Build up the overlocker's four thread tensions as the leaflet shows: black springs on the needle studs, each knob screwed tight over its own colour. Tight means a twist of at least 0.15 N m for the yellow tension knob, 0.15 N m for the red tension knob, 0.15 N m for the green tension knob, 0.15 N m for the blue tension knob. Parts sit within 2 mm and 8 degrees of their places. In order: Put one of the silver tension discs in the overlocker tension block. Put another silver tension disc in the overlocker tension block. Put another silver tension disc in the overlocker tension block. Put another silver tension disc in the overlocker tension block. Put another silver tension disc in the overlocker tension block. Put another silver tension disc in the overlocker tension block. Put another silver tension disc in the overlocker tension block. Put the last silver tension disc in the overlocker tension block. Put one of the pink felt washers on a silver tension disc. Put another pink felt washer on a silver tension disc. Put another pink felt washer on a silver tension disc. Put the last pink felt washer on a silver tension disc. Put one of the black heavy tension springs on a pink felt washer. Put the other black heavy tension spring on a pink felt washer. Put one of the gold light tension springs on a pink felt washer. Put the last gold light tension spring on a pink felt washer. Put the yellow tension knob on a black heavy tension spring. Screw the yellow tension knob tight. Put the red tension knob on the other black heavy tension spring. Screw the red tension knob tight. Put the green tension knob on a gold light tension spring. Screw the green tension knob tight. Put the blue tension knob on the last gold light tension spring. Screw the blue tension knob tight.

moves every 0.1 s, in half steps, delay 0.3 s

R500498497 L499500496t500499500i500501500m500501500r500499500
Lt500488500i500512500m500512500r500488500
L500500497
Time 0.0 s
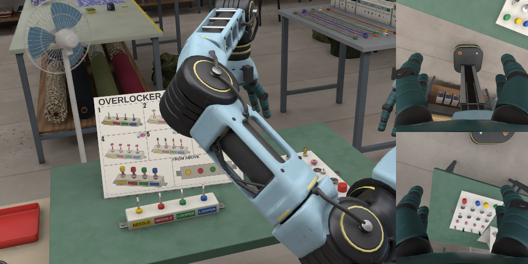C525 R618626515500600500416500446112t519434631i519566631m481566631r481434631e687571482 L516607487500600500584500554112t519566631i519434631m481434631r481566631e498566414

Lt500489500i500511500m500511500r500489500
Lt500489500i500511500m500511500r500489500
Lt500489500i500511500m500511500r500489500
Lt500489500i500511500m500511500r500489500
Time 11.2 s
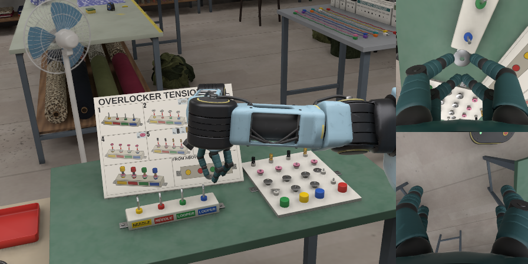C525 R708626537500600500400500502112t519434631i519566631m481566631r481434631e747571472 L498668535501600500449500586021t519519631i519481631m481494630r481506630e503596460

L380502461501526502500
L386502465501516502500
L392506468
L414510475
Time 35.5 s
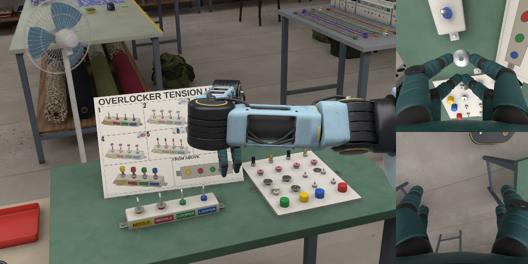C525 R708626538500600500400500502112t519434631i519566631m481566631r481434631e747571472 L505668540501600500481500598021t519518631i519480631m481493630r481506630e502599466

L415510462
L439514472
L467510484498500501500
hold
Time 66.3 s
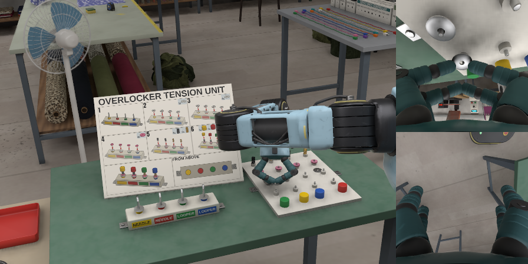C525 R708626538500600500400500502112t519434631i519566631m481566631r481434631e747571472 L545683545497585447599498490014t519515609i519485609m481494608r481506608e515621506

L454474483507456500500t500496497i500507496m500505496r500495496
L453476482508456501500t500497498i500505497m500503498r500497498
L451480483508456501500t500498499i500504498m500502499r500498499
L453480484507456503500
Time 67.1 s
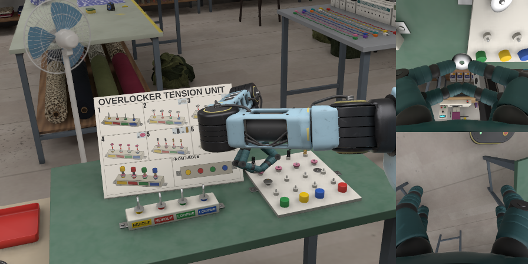C525 R708626538500600500400500502112t519434631i519566631m481566631r481434631e747571472 L531673540519589459593498538014t519515609i519485609m481494608r481506608e505613489

L450488484506456505500
L451490486506456508500
L449492487506456508500
L449496487506456508500
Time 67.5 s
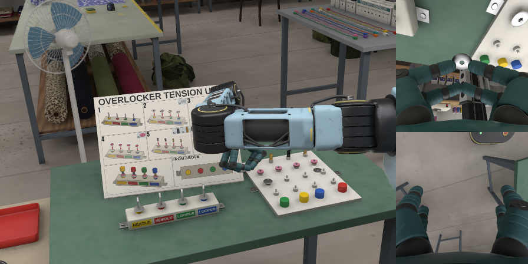C525 R708626537500600500400500502112t519434631i519566631m481566631r481434631e747571472 L523670538525591468581498559014t519515609i519485609m481494608r481506608e503609479

L448498485506456508500
L448500485506456508500
L446500486506456508500
L446500486504456509500
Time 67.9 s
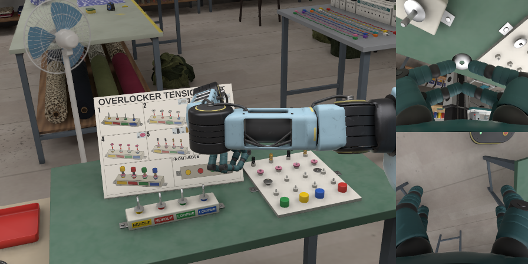C525 R708626538500600500400500502112t519434631i519566631m481566631r481434631e747571472 L513670536529594480559499581014t519515609i519485609m481494608r481506608e502605472

L445500487503456508500
L446500489503456508500t500497498i500505497m500503498r500497498
L446500489501456509500m500504497r500496497
L448500488502456510500m500503498r500497498
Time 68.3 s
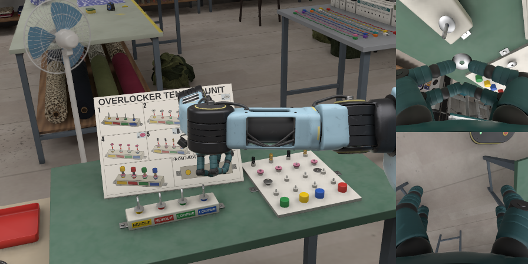C525 R708626537500600500400500502112t519434631i519566631m481566631r481434631e747571472 L505670535528595489538499592014t519515609i519485609m481494608r481506608e502602466

L445500487501456512500m500504497
L445500487500456510500t500496498i500506496r500496497
L443500488500456510500t500496497i500507495m500505496r500495496e501502487
L443502488500456510500t500495497i500508495m500506496r500494496
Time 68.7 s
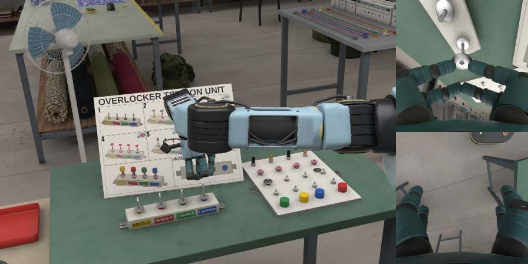C525 R708626538500600500400500502112t519434631i519566631m481566631r481434631e747571472 L495670533525597498512499599014t519515609i519485609m481494608r481506608e502600462

L443502488499462508500r500494496
L444502486500468507500i500507496m500505497r500495497
L444504486499480506500t500496498i500506496m500504497r500496497
L447506483t500497498m500503498r500497498
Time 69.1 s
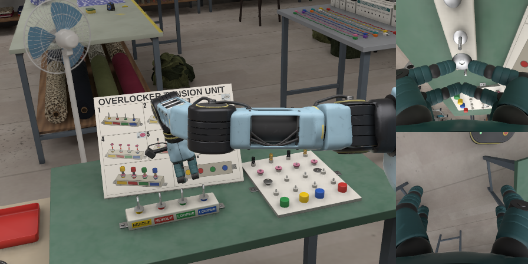C525 R708626537500600500400500502112t519434631i519566631m481566631r481434631e747571472 L483671531519598504482500598014t519515609i519485609m481494608r481506608e502600461

L455510485i500505497m500502498r500498498
L466512487t500498499i500504498m500502499r500498499
L482508491
Lr500498499
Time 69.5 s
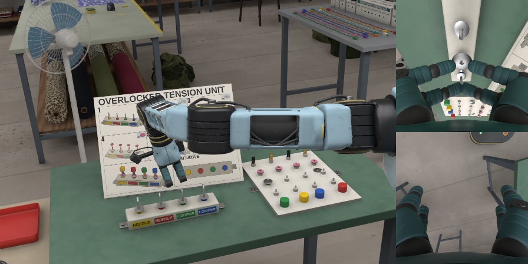C525 R708626537500600500400500502112t519434631i519566631m481566631r481434631e747571472 L474672529517598505473500596014t519515609i519485609m481494608r481506608e502601462

hold
L502498499i500504497
hold
L502500499
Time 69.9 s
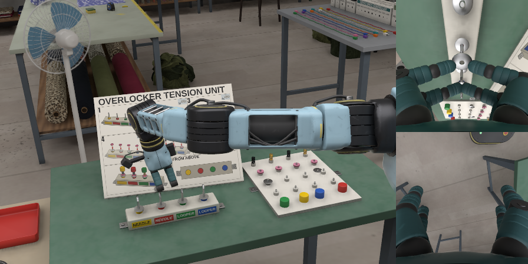C525 R708626537500600500400500502112t519434631i519566631m481566631r481434631e747571472 L471673528517599505473500596014t519515609i519485609m481494608r481506608e502601463

L502506499499500506500
L504512499497500509500
L504512499
L503512498498500504500
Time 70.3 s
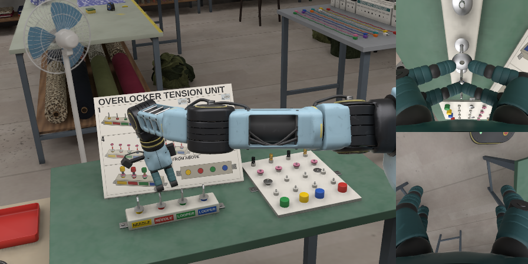C525 R708626538500600500400500502112t519434631i519566631m481566631r481434631e747571472 L470674528516599504473500596014t519515609i519485609m481494608r481506608e502601463

L502512499
L500514497
L500522497
L502532499
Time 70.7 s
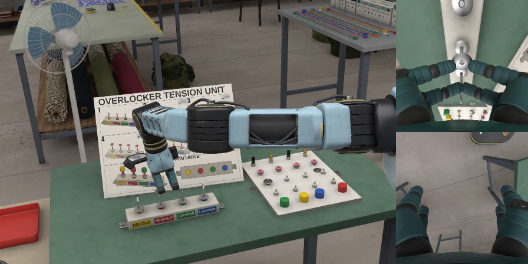C525 R708626538500600500400500502112t519434631i519566631m481566631r481434631e747571472 L471676528512599503473501596014t519515609i519485609m481494608r481506608e502601463

L502538499
L502538499i500503499m500502499r500498499
L502530499t500499500i500501500m500501500r500499500
L502518499t500501500i500499500m500499500r500501500
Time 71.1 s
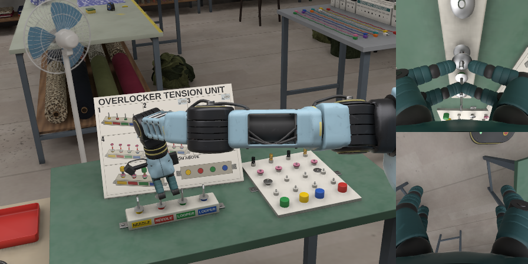C525 R708626538500600500400500502112t519434631i519566631m481566631r481434631e747571472 L471681528513599503473501596014t519515609i519485608m481494608r481506608e502602465

Lt500504500i500497500m500497500r500503500
Lt500506500i500495500m500495500r500505500
Lt500510501i500491501m500483500r500517500
Lt500507500i500493500
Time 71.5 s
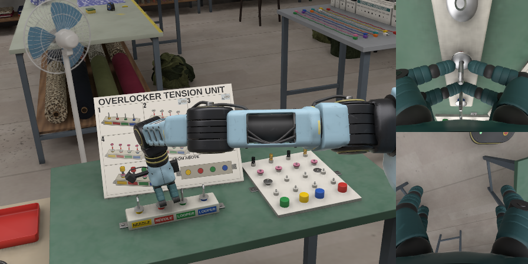C525 R708626538500600500400500502112t519434631i519566631m481566631r481434631e747571472 L471686528513599503473501596016t519516609i519484609m481492609r481508609e502603466

Lt500504500m500488500r500512500
Li500498500
L500496497
L500486497
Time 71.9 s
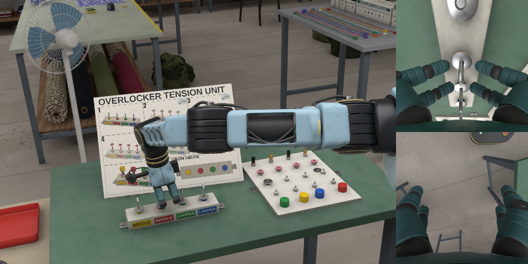C525 R708626538500600500400500502112t519434631i519566631m481566631r481434631e747571472 L471686528512599503473501596032t519525609i519476609m481478609r481522609e502603466

L500474497
L502462499
L503456498
L502468499
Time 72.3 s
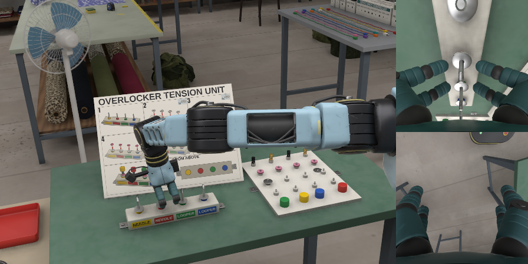C525 R708626538500600500400500502112t519434631i519566631m481566631r481434631e747571472 L471684528512599503473501596033t519525609i519475609m481476609r481524609e502603465

L500482497
L500494497
hold
hold
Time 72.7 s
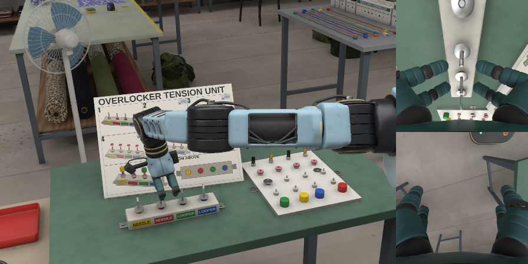C525 R708626537500600500400500502112t519434631i519566631m481566631r481434631e747571472 L471678528512599503473501596033t519525609i519475609m481476609r481524609e502601464

hold
Lt500500501m500499501r500501501
Lt500505507i500495507m500495507r500505507
Lt500517517i500482518m500482518r500518518
Lt500530520i500468521m500468521r500532521
Lt500534514i500468515m500468515r500532515
Lt500522506i500474506m500474506r500526506
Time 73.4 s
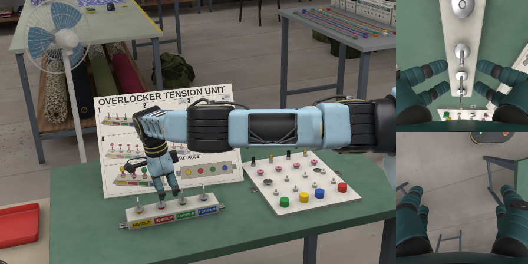C525 R708626538500600500400500502112t519434631i519566631m481566631r481434631e747571472 L471678528512599503473501596053t519535622i519466621m481466621r481534621e502601464

hold
Lt500504500r500507500
hold
L502496499t500496500i500507500m500506500r500493500
